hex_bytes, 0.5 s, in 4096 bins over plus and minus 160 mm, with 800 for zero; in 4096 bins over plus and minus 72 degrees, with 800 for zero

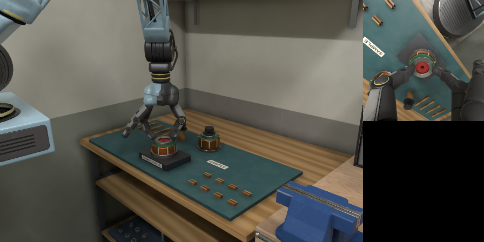R -72 386 1024, -1 100 0, -100 -1 4, 43, tips 0 -34 176, 30 119 162, 0 32 178, -30 121 160. Camera 497, -1 32 95, 100 3 0

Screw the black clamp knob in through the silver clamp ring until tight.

80A7FE712800800800B2980080080080080E7F3800800800800800800
